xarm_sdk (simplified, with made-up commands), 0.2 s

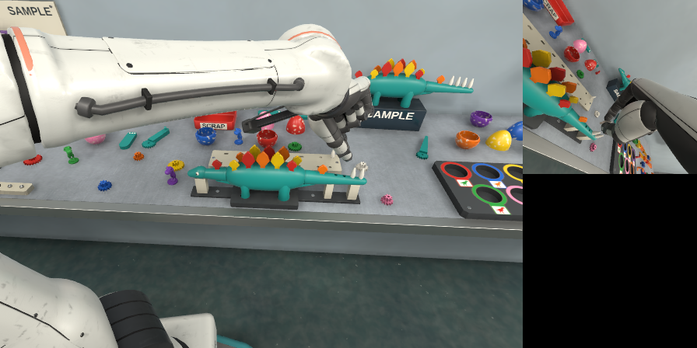R 361 -403 131, 0 -48 -88, 97 -22 12, 0, tips 21 53 176, 23 78 178, 9 65 89, -15 61 79, -31 59 72. Base. Camera -119 -170 491, 75 -10 -65, -12 -99 1
arm.set_servo_cartesian([361.0, -402.9, 130.8, 172.4, 27.5, 73.9])
arm.set_gripper_position(0)
arm.move_thumb(21.2, 53.3, 176.1)
arm.move_index(23.0, 77.9, 177.6)
arm.move_middle(9.1, 64.7, 88.9)
arm.move_ring(-14.6, 60.7, 79.4)
arm.move_little(-31.2, 59.4, 72.3)
base.move(0.0, 0.0, 0.0)

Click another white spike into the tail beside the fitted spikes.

arm.set_servo_cartesian([347.0, -403.6, 106.6, 173.4, 27.4, 74.0])
arm.move_thumb(23.3, 67.8, 171.3)
arm.move_index(25.0, 65.2, 172.9)
arm.move_middle(9.0, 64.5, 88.7)
arm.move_ring(-14.9, 61.1, 78.7)
arm.move_little(-30.4, 59.1, 73.0)
